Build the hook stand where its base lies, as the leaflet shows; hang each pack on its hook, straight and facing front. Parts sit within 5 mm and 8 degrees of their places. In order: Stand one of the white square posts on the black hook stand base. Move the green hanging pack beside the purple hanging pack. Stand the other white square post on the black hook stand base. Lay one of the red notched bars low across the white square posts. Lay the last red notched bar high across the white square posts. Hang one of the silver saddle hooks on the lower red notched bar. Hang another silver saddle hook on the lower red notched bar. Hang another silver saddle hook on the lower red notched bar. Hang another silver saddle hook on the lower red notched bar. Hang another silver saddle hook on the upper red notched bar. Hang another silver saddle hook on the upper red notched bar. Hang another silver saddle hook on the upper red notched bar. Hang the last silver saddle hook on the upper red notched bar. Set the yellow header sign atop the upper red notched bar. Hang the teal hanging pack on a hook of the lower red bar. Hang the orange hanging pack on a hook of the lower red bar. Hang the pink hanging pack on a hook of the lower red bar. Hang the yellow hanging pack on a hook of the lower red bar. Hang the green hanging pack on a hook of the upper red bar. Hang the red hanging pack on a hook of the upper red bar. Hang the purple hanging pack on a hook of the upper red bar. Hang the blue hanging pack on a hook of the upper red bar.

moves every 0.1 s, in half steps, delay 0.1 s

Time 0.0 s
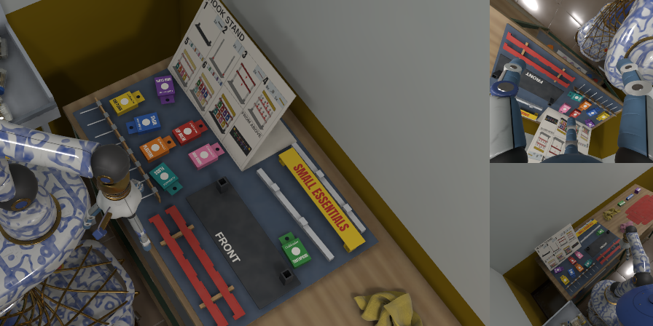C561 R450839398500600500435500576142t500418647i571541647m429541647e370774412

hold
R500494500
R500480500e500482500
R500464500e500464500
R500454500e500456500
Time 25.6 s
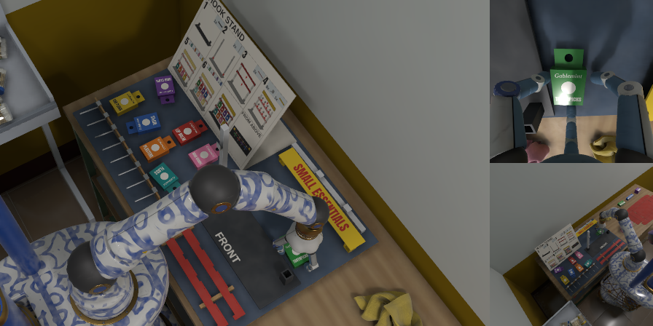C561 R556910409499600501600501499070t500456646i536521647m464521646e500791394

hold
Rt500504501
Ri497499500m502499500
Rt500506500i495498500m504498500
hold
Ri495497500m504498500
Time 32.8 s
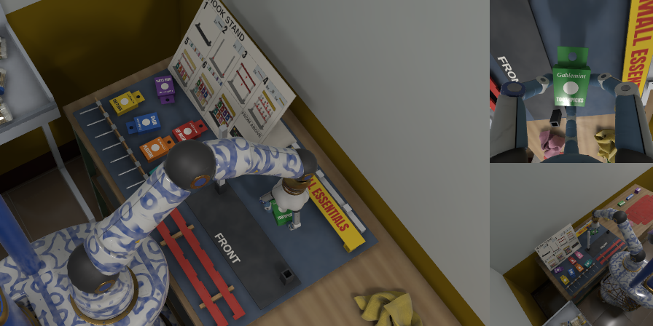C561 R544891432494600499599505485057t500463647i531518646m469518646e486783404

R431474600498510504500
R428478599498508504500
R425484599500506503500
R427488595500504503500
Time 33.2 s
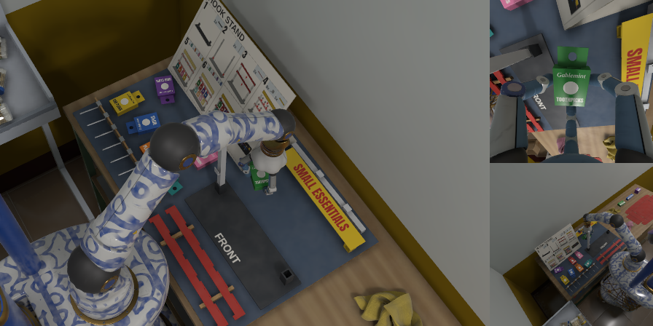C561 R529885454491600498597508477057t500463647i531518646m469518646e478782413

R423492593500504500500
R420496593
R417500592502508499500
R413506590500516497500i496495499m504497499
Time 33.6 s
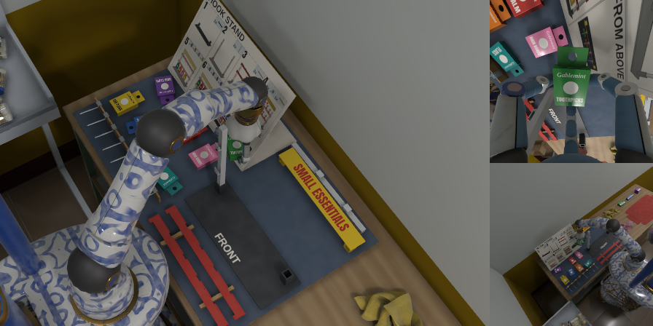C561 R512883474491600498596508474057t500463647i531518646m469518646e471783421

R409512588499530496500
R406518588501544494500
R409528581501554494500
R411536577499560493500
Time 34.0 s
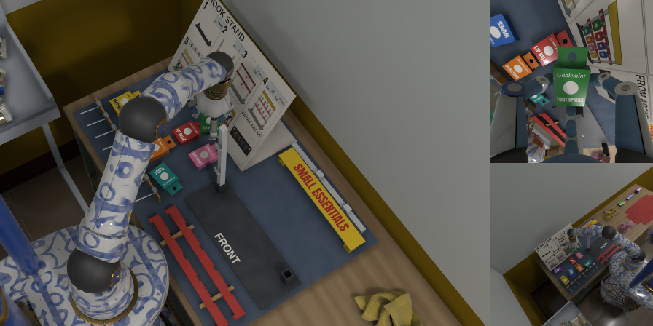C561 R494886494494600499589505455057t500463647i532518646m469518646e461788431

R416544568501558494500
R425552556502548493500
R441556541504534495500
R457558529504518495500
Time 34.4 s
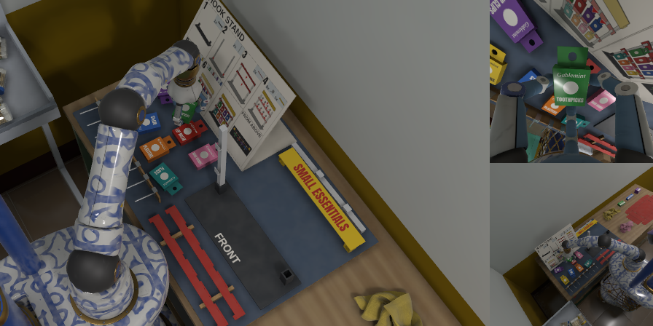C561 R476895509498600500564501423057t500463647i532518646m469518646e449796441

R475546517503506498500
R489522506
hold
hold
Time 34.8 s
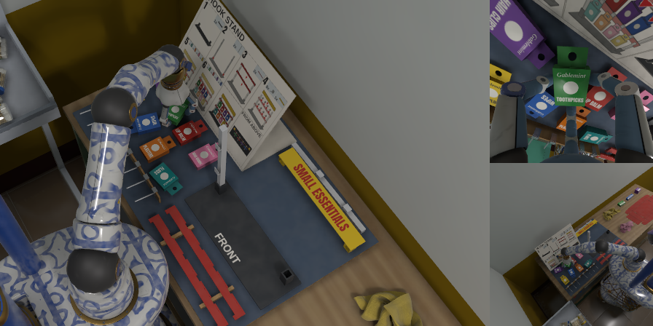C561 R469904513500600501557501418057t500463647i532518646m469518646e445802445

hold
hold
R500500500
R500502500
R500514500
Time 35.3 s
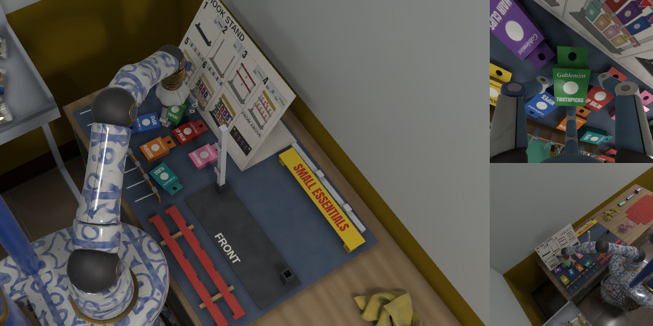C561 R469904513500600502558501418057t500463647i532518646m469518646e445802445

R500526497
R500530497502498499500
R499524498
R500512500
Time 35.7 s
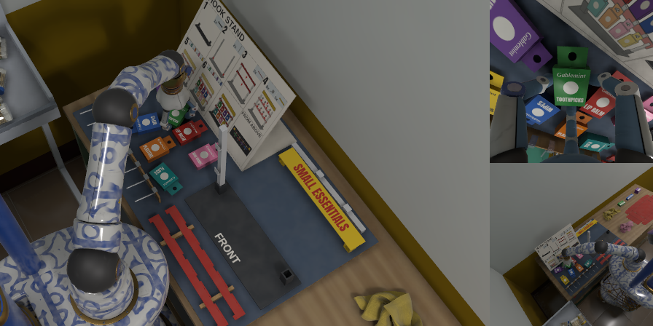C561 R470910513501600502558501419057t500463647i532518646m469518646e445804446

R500504500
hold
Ri496495499m503496499
Rt500504499i497496499m502497499
Rt500501500i499499500m501499500
Rt500499500i501500500m500501500
Rt500499500i501501500m499501500
Rt500498500i502501500m498501500
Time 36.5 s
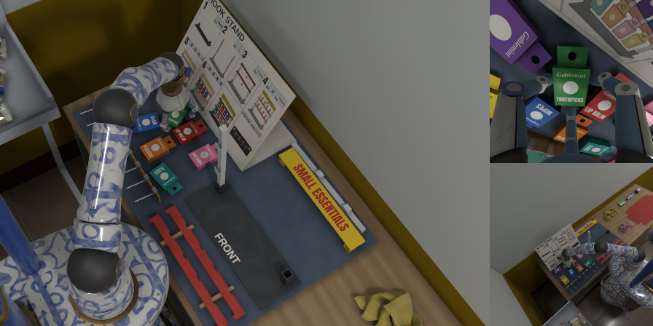C561 R469911513501600502558502419059t500461647i533519647m468518646e445805447

Rt500498500i502501500m497501500
Rt500498500i502501500
Rm498501500
hold
Rm499501500
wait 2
R500478500
R500456500t500503500i498499500m502499500
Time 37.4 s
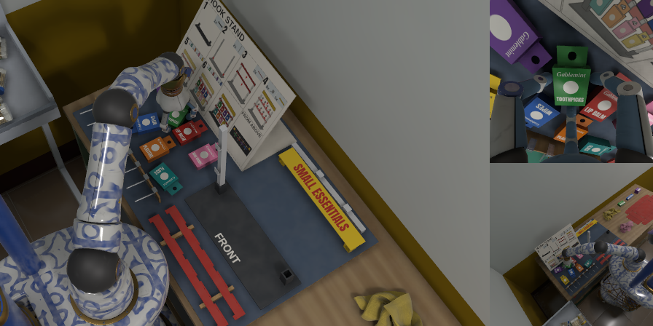C561 R469911513501600502558502419065t500459647i535520647m465520646e445805447

R504446495498506501500t500509500i493496500m507496500
R510444490498514501500t500512500i490494500m510494500
R526438475501526502500t500505500i496498500m504498500
R542430457502536503500t500510497i488493496m512493496
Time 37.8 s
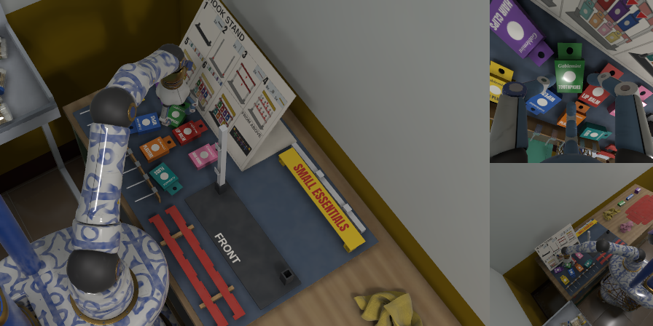C561 R470900512500600502554501416053t500466647i530517647m470517646e444799444

R565430440502542506500t500503500i498499500m501499500
R580436427502546509500t500505499i495497499m505497499
R592448423502548509500t500514495i484491493m516491493
R595456423500546510500t500502500i498499500m502499500
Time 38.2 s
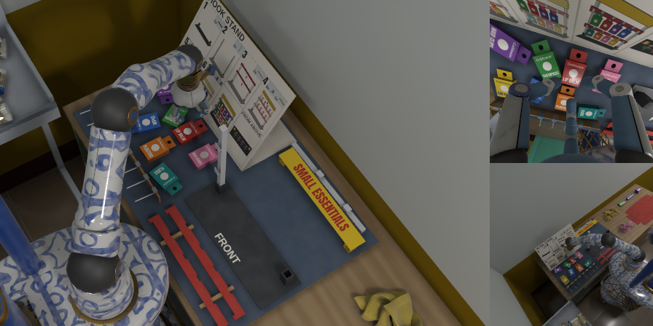C561 R483886500497600505527505404039t500473646i524514646m476514645e448787434

R602464423499544508500t500509497i489494496m511494496
R608470424499544508500t500491504i509505505m491505505
R613478427499544506500t500493502
R617484432499546506500
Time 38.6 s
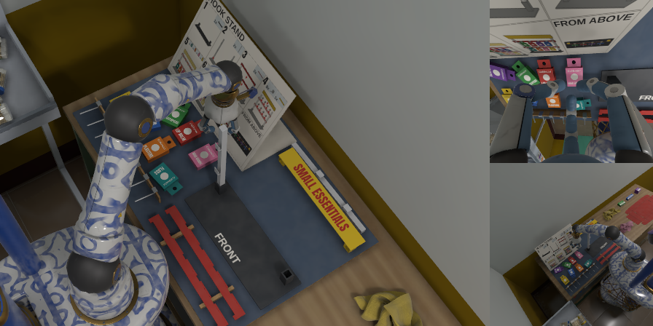C561 R504878483493599507494507400020t500481644i515509643m485509643e457781426

R618492436498546504500
R620498439497546502500i502501500
R619506448497546500500
R620514452496546498500
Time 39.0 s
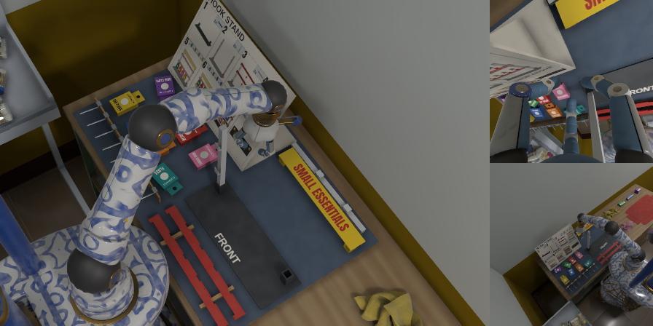C561 R529876469492599509461505408038t500473646i523513647m477513647e469785424

R620522459496546495500
R623530465497546492500
R619542473498544491500
R612550484499538488500
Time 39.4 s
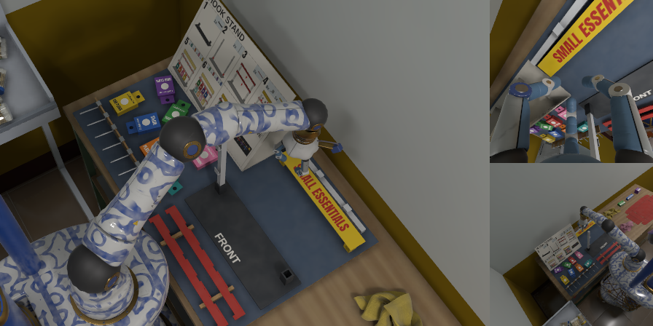C561 R555880460497600508432504427039t500472646i524514647m476513647e484797424

R598554492499526488500
R582556497499516488500
R561558503498510491500
R543554507499504493500
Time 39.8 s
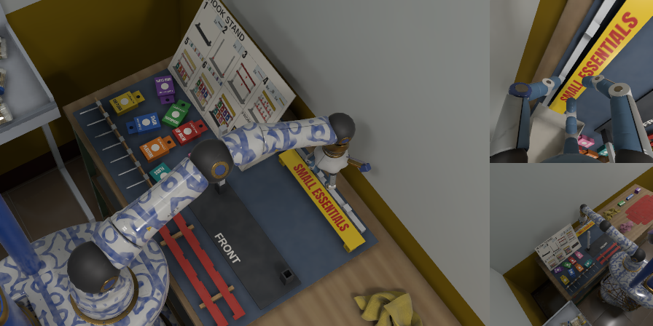C561 R576891457505600506418507443039t500472646i524514647m476513647e499817422

R525534506
hold
hold
hold
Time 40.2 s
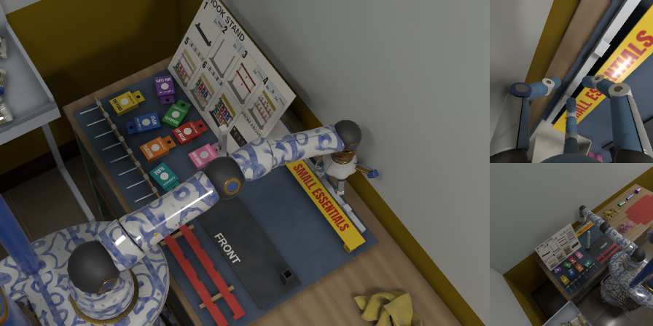C561 R582899457508600505417509444039t500472646i524514647m476513647e504829420

hold
hold
R497520500
R497538500
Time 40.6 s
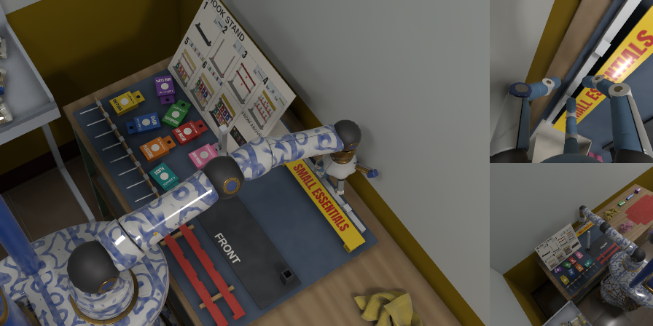C561 R582899458508600505417510444039t500472646i524514647m476513647e504828420

R498538501
R499526498499500498500
R494514495
R488504491
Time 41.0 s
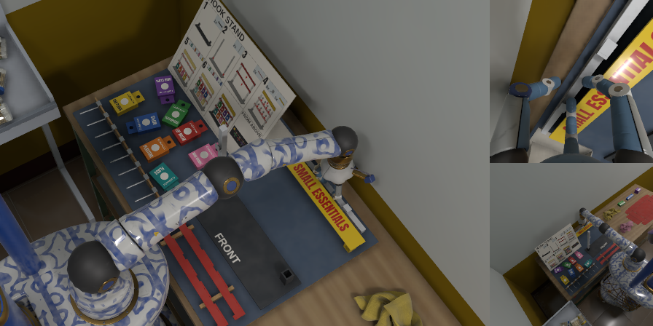C561 R582906457508600505418510444039t500472646i524514647m476513647e503830421

R484500489
R483498488m500501500
R483498488
R483498488
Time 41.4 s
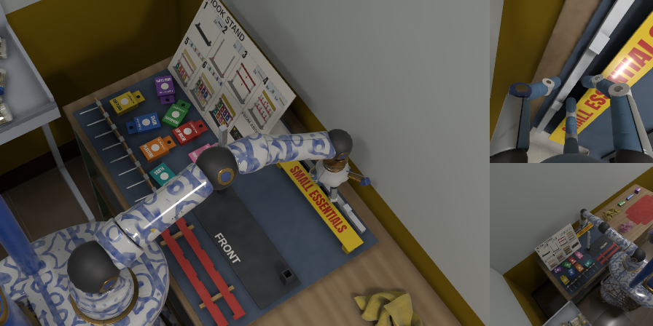C561 R578906455509600505418510444039t500472646i524513647m476513647e500824423

R483500488
R485500491
R498502497
R509504505
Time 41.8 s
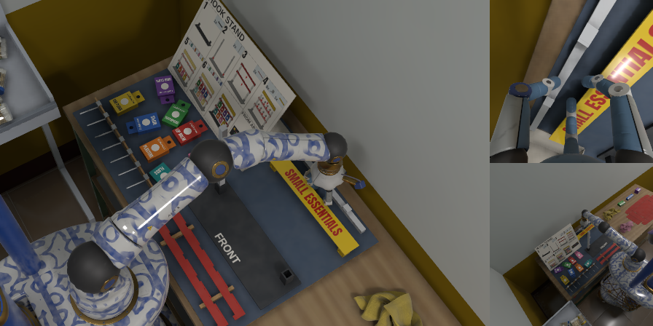C561 R575906453509600505418510444039t500472646i524513647m477514647e497818425

R516504511
R517506512
R519504511
R515506509
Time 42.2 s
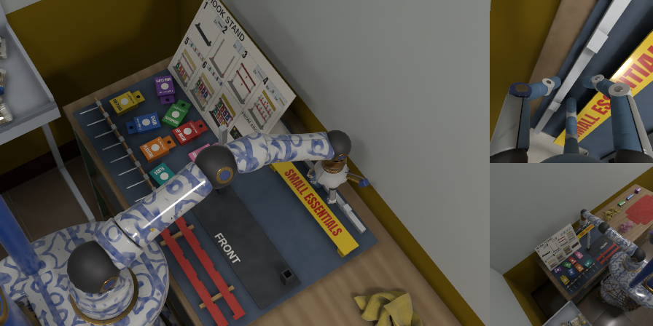C561 R578908456508600504418509444039t500472646i524513647m477514647e500823424

R505508504
R496512498
R492514496
R492512493
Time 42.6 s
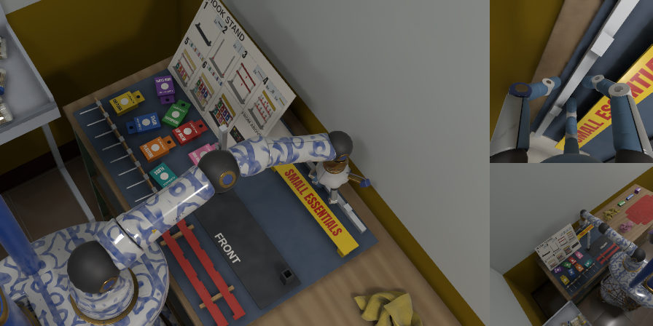C561 R579910456509600505418510444039t500472646i524514647m477514647e501827423

R496506495
hold
hold
Rt500505500i495497500m505498500
Rt500511500i490495500m510495500
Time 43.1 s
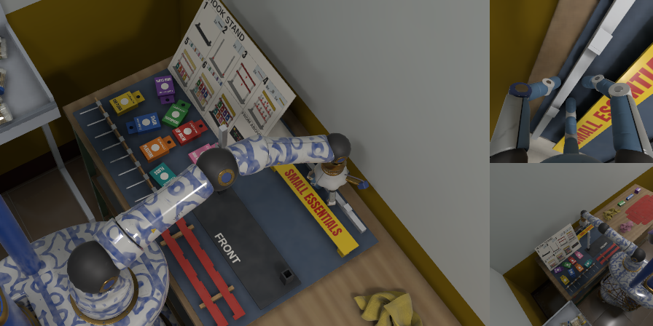C561 R578911455509600505418510444039t500472646i524514647m476513646e500826424

Rt500511500i489494500m511495500
Rt500506500i495497500m506497500
Rt500505496i492495495m508496495
Rt500517489i479487483m522487483
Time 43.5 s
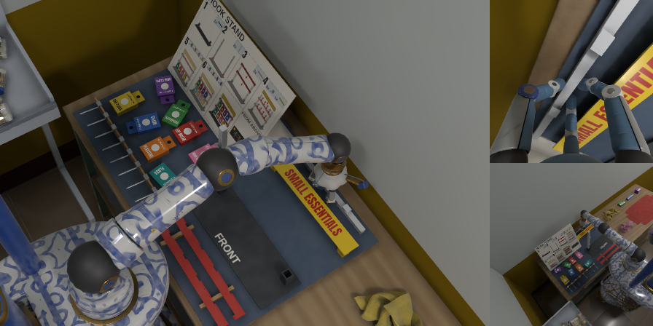C561 R578910456509600505418510444022t500480647i516510647m483510647e500826424

Rt500528481i468480470m533481470
Rt500529481i471481473m529481473
Rt500531480i476481477m524481478
Rt500530481
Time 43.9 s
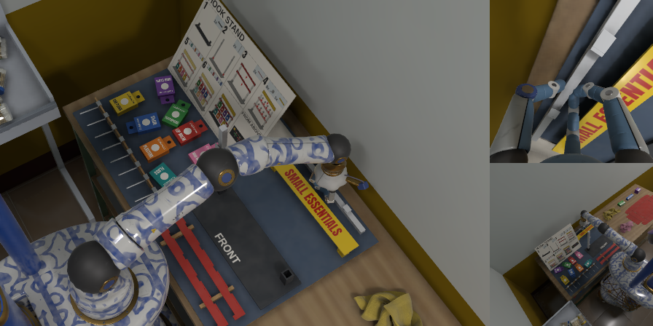C561 R579911455509600505418510444009t500482645i505508640m494508640e500826424

Ri476481477
Ri475480476m524480477
Rm525481476
R500488500
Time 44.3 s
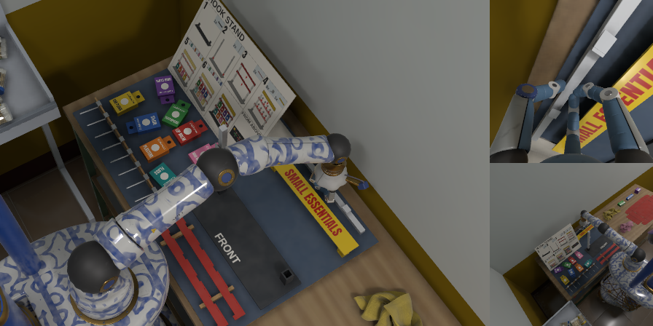C561 R579911455509600505418510444009t500482644i505508641m494508641e500826424

R500464500
R499448498502498496500
R499446496502494493500
R504446489505490486500
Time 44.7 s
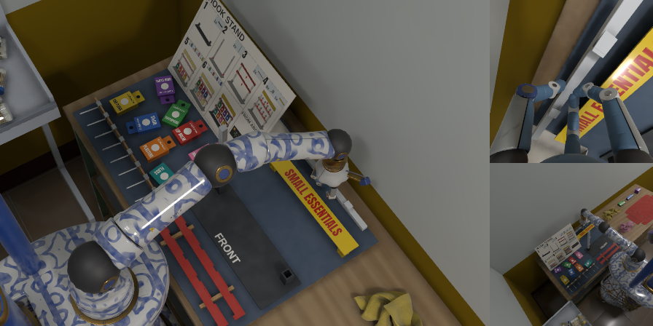C561 R579904455510599506418512443009t500482644i505508641m494508641e499821424

R511446479504488476500
R515442463504486466500
R518438448501484456500
R526434432498482448500
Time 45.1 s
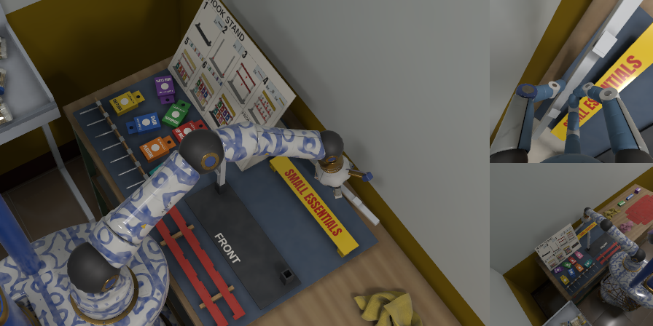C561 R582892450529595510428529437009t500482644i505508641m494508641e492806423

R528434422493484445500
R531438413487484444500
R533442403481484444500
R536444393479482443500
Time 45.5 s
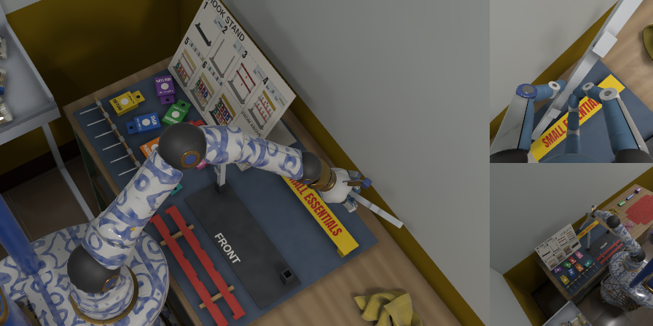C561 R589878433563577511453549426009t500483644i505508641m494508641e483787415

R536446391475478446500
R536448396476476450500
R532452404480476455500e524486408
R526462416483476462500
